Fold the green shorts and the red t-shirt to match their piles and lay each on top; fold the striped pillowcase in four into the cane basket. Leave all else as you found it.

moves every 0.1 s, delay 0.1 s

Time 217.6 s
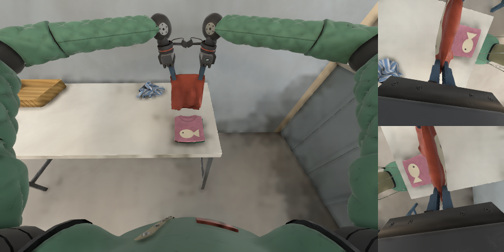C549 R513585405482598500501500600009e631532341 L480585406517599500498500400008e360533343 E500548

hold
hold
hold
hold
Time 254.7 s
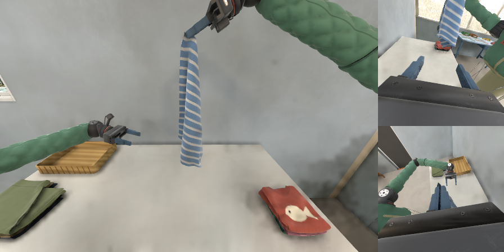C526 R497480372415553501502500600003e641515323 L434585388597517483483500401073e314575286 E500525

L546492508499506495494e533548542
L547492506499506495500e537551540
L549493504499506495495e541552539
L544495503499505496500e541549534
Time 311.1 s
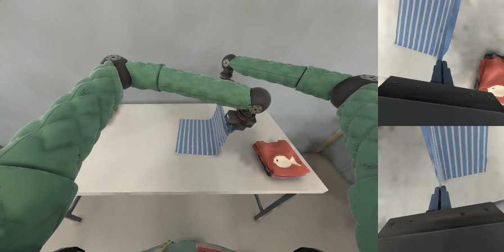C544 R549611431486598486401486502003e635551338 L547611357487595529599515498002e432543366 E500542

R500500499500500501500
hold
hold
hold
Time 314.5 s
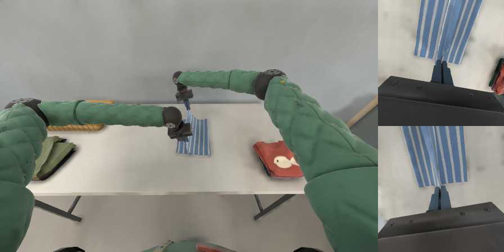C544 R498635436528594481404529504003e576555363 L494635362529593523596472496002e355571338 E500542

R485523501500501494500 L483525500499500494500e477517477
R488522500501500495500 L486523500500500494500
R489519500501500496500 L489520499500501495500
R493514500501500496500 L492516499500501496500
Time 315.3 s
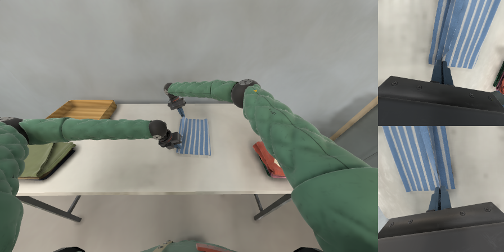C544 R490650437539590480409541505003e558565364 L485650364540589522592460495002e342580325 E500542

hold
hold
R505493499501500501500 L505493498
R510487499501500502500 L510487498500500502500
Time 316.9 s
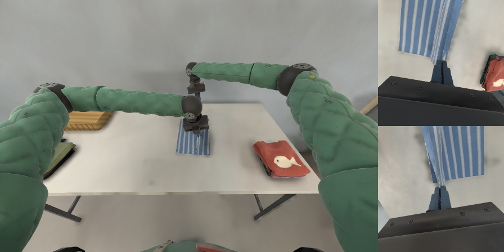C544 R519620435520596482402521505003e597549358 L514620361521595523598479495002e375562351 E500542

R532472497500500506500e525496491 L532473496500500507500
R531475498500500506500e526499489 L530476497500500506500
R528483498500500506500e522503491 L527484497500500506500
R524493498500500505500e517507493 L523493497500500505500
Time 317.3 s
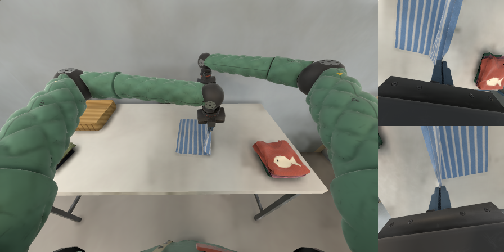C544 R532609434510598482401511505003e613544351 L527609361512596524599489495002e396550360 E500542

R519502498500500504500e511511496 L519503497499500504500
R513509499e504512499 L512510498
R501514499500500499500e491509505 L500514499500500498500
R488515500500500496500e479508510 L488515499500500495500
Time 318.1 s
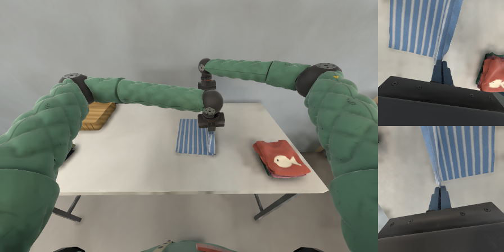C544 R530618434514597481401515505003e611547352 L525618361516596523599485494002e394556359 E500542

R479517500500500495500 L477519499500500495500
R480519500500500495500 L478520499499500495500
R479519500500500495500 L478520500499500495500
R479518500501500496500 L478521500499500495500
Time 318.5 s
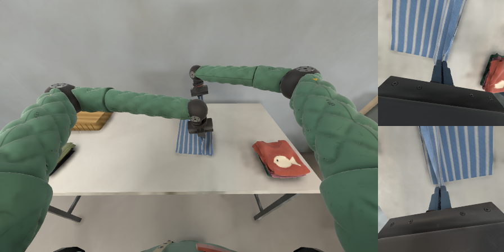C544 R521627435521596481403522505003e600551357 L516626361522595523597478495002e380563354 E500542

R479518500501500496500 L479520499500500495500e470519482
R481517500500500495500 L480519499500500496500e472515483
R481518500500500495500 L480519499500500496500e472515482
R482517501500500496500 L480519499499500495500e473518480
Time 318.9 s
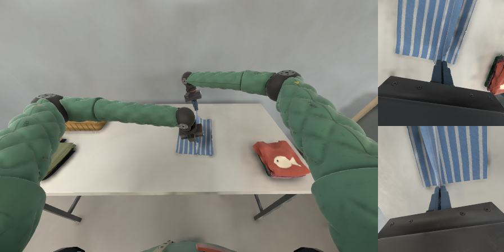C544 R512635435527594480404529505003e590555360 L508635362528593523596472495002e369570347 E500542

R481517501501500496500 L481517500499500495500e474516480
R482516500501500496500 L482517500500500496500e476515481
R483516500500500496500 L483517499500500496500e477514481
R483516500500500496500 L483517499500500496500e478512481
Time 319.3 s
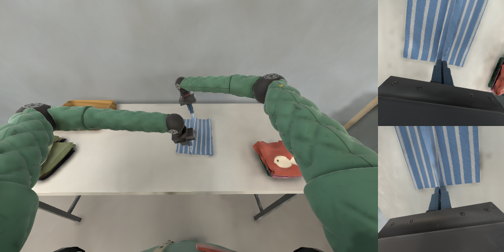C544 R505643436533592480406534506003e579559362 L500643363534591523594466495002e359576340 E500542

R485514500501499496500 L484515499499500496500e480510482
R488512500501499496500 L486513499500500496500e484508484
R490508500 L490509499e488507488
R494506499500500498500 L493506498500501498500e491505491
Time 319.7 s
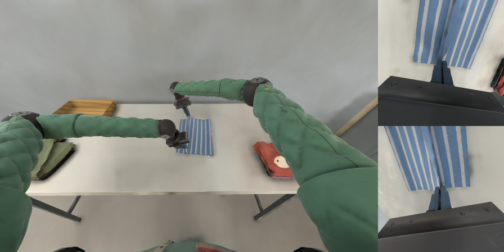C544 R499649436538590481408540505003e569563363 L493649363539589523592461495002e350580333 E500542

R498501499 L498502499
R500499499 L500501498499500500500
L501499498
hold
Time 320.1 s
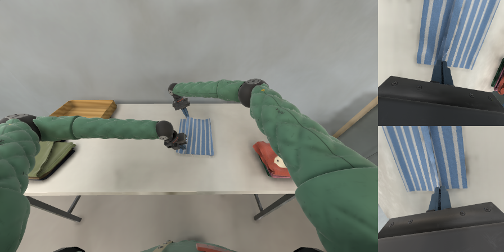C544 R497650436539590480409541505003e566564364 L492651363540589522591460495002e348581330 E500542

hold
R498500500 L499501499
R496502500 L497503499
R492505500 L493505499
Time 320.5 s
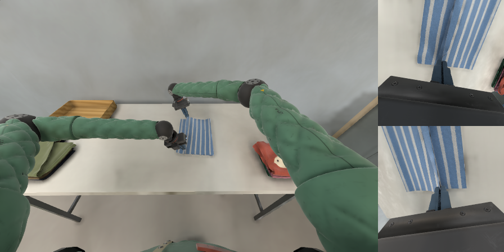C544 R496651437539590480409541505003e565564364 L491651363540589522591460495002e348581330 E500542

R490507500 L491507499
R488508500 L490508499
R489508500 L490508499
R492505500 L493506499
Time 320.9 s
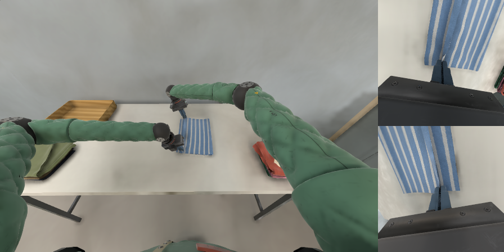C544 R492654437539590480409541505003e560567364 L488654364540589522591460495002e345582327 E500542

R496502500e482507498 L496503499
R499500500e484506499 L498501498
Re486505499
hold
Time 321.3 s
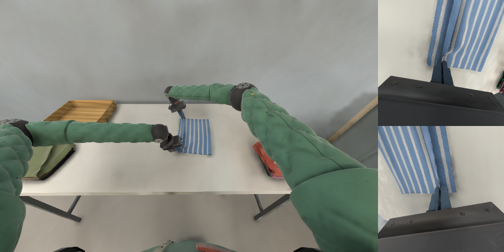C544 R490656437539590480409541505003e557568364 L486656364540589522591460495002e344582325 E500542

hold
hold
R502498500500500500504 L501499499500500500510
L501499499500500500505
R501497499501500500508 L501498498500501500509
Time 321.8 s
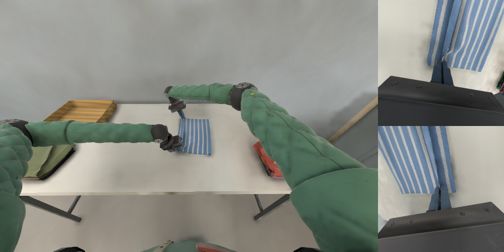C544 R490656437539590480409541505003e557568364 L486656364540589522591460495004e343583325 E500542

R500497499 L500498499
R499497499500500500509 L499497499500500500512
R498497498 L498497499
R497497498500500501504 L497497499500500500504
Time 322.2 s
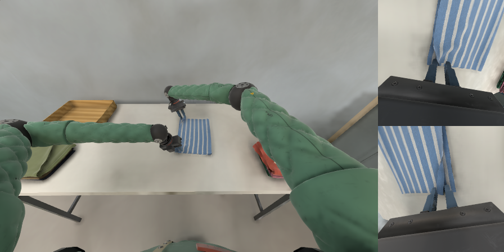C544 R490655438539590480409541505020e556568364 L485656363541589522591459495019e343582325 E500542

R494496499 L495497499
R491496499500500500504 L493496499500500500504
R487496499 L489495499
R486495499500500500504 L486495499500500501505e491494492
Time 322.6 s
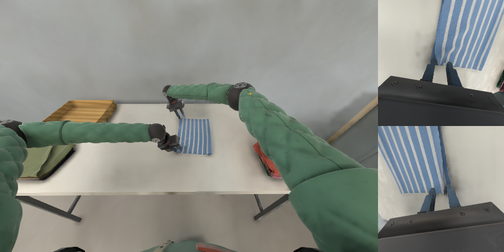C544 R486655438539590480409541505028e554568364 L482655364541589522591459495027e341582323 E500542

R488493499501502502500 L486494499500498502500e493490495
R490491498501503504506 L487491500500496504506e495492497
R493484499501506507500 L487485502500493507500e500490502
R493478498501508510505 L487478503500491510504
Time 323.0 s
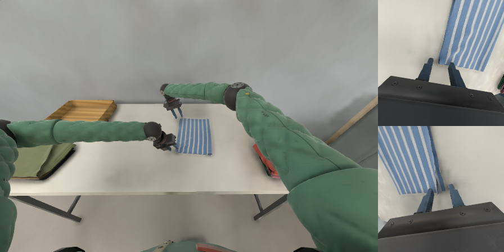C544 R481652438535591480408537508038e551568364 L476652364537590523593463499038e338578320 E500542

R495472498502509511500 L489473503499490511500
R496472498501508509500 L490472503499490510503
R497476498501506507500e503495500 L492476503500493507500
R498482498500504505500 L494481502500495505500
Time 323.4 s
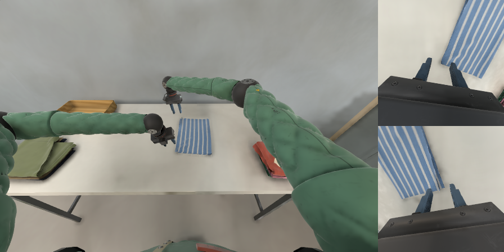C544 R478641438520596478405524520043e559564364 L471642366520594527596476512045e339572323 E500542

R500489499500502503500 L498490500
R500495498500501501503 L500496499500499502500
R501498499
hold
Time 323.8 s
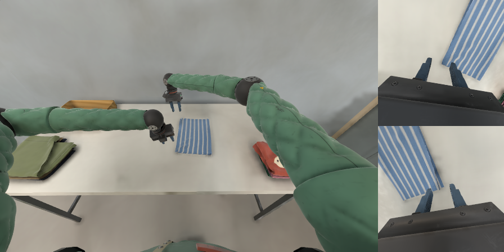C544 R478638437516596478405521523046e562562364 L470639366516595527597479515045e340569324 E500542

hold
L501498499
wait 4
L502499499
R503499498 L503499499
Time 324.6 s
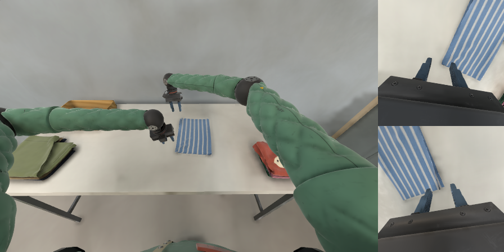C544 R478638437516596478405521522046e562562364 L470639366516595527597479515045e340569325 E500542

L503499499
hold
hold
hold
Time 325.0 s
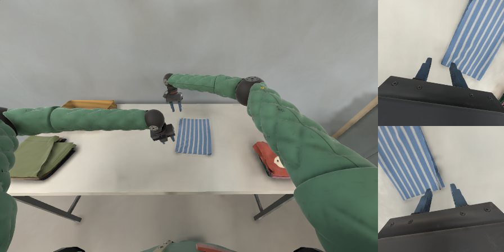C544 R478639437516596478405521522046e562562364 L470639366516595527597479515045e340569325 E500542

R507498497500502501500 L501499501500503500500
R515498496500505501500 L501498504500507501500
R524499495501509502500 L502498507500511502500
R527499493501511502500 L503498509500513502503e503494504
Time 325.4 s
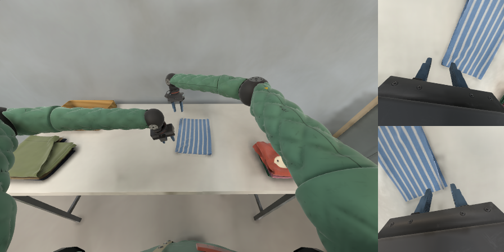C544 R482638436514596478406520527046e566562364 L471639368517595526598480508045e341569325 E500542

R530499491501512502500e528503497 L503499510500515502500
R531498490500513502503 L502498511500516503500
R531497490500513503500 L501498512500517503500
R530499489500514503500 L502499511500517502500
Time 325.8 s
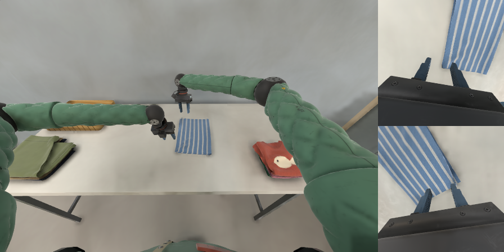C544 R494639433507597477412517544049e581562362 L471639372519596522598484487048e341566327 E500542

R529498489501514503500 L502499512500517502500
R526498489501513502500e528504492 L503498511500517503500
R525499488500513502500e527504491 L503499511500517503500
R523499488500513502500e525505491 L503499511500517502503
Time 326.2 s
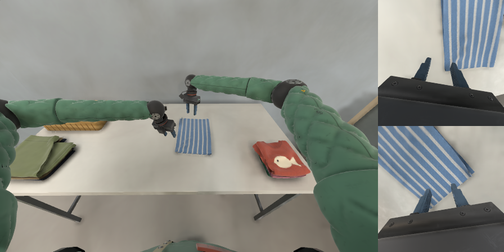C544 R505638429499598478421513560049e598562358 L472638378521596517592487462048e342564328 E500542

R522498488500513503503e523506492 L502498511500517502500
R520498488500514503500 L502498511500517503500
R518498487500514503500 L503498510500517503500e512497511
R515499487501513502500 L504499510500517503500e511496511
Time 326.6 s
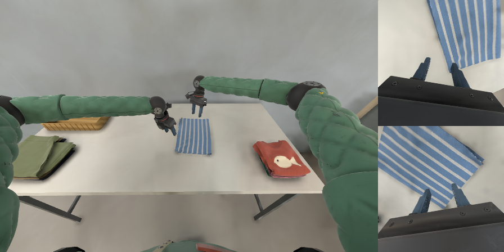C544 R513638424491597479435510575052e611562353 L472638383521597512580490441051e345562331 E500542

R514499487501513501500 L504499510501517502500
R513500486501514500500 L504500511502517502500
R512500487502514500500 L505500511502517501500
R512501486502513500503 L505501511501517501503
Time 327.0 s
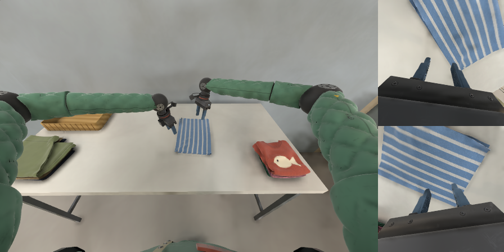C544 R518639419487598483450508586052e621563348 L473639387520598508563493423051e348561334 E500542

R512503485502513500500 L506503510501517502500
R512504484502513500500 L507503510502517502500
R510504484502513500500e513503492 L508504510502517501500e516504512
R510505483501514500500e513502492 L508505510502517501500e518502513
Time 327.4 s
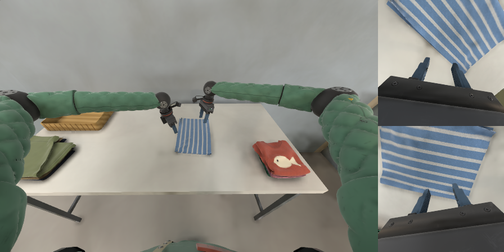C544 R523640413484598489468505595055e630563343 L476641392520598505542496410054e352561337 E500542

R508505483501513500500 L508505510501517501500
R508505482502513500500 L508506510501517502500
R506505481502513500500 L509507510502517502500
R505506482502513500500 L509507509502517501500
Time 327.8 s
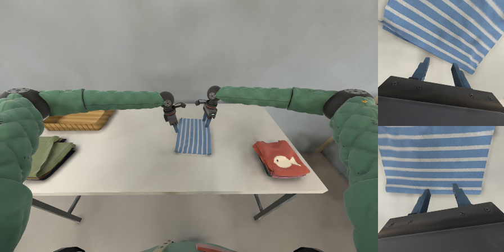C544 R526643406483598495487503599055e637563338 L479644397519598501519498402054e357562341 E500542

R503506483501512500500 L509506508501516501500
R503505485501511500500 L507505507501513501500
R501504488501508500500 L506504505501510501500
R500502491501505500500 L504503503501507500500
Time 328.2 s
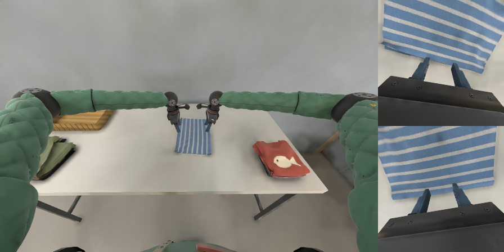C544 R527646400482598500504501600055e642564334 L483647400517598499497499400054e362563345 E500542

R500500495501503500500 L502501502501504500500
L500499500
hold
R499498499
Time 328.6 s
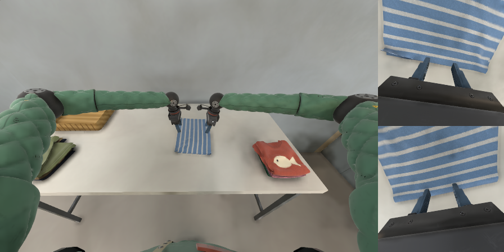C544 R528647398482598502508500600055e643565333 L484647401517599499492500400054e364564346 E500542

hold
hold
R499498499 L499499499
R498498499 L498499499
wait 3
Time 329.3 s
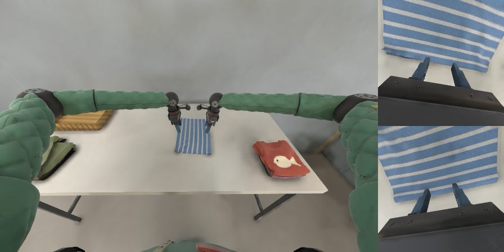C544 R527647398482598502507500600055e643565333 L483647401517599499492500400054e364564345 E500542

R500504499e493503505 L500503499
R501509499 L500508499
R501515499 L500514499e508510504
R501519499 L501517500e508511504
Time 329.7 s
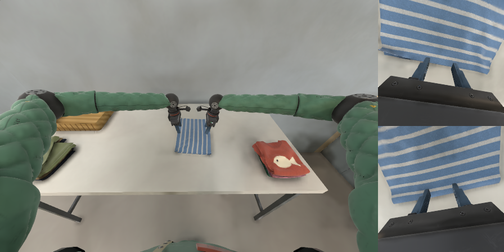C544 R527649398482598502507500600055e642565333 L483650401517599499492500400054e364565346 E500542

R500518499 L501516500e508511504
R500515499 L500514499e508511504
R500510499 L499510499
R500508499 L499509498
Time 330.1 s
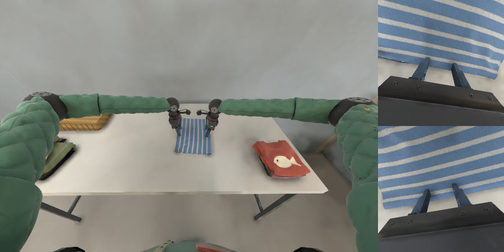C544 R528657398482598502507500600055e642568333 L483657402517599499492500400054e365568346 E500542

R499504499 L500505499
R499502499 L500502499
hold
hold
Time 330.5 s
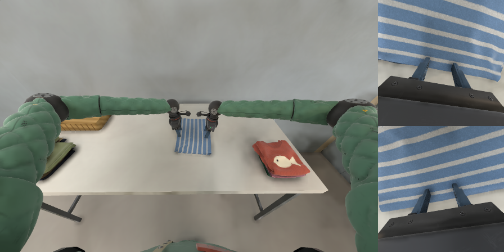C544 R528659398482598502507500600055e641570334 L483658402517599499492500400054e366569346 E500542

hold
hold
R500500499500500500494 L500502499500500500495
hold
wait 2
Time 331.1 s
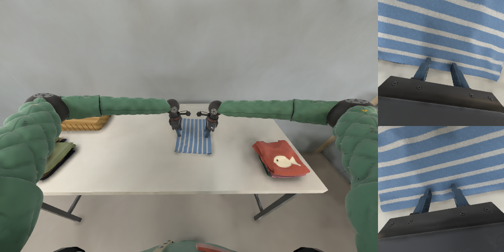C544 R528659399482598501507500600049e641570334 L484658402517599499493500400050e366569347 E500542

R499500499500500500494 L499502499500500500493
hold
R499501499500500500493 L500502499500500500494
hold
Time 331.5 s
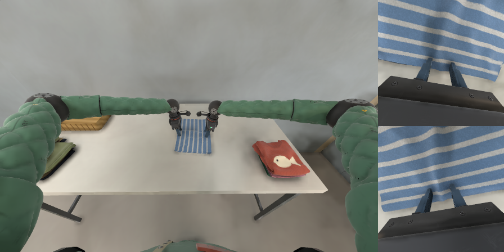C544 R528659399482598501508500600037e641570334 L483658402517599499493500400037e366569347 E500542

R500500499500500500494 L499502498500500500493
hold
R500501498500500500493 L499502499500500500493
hold
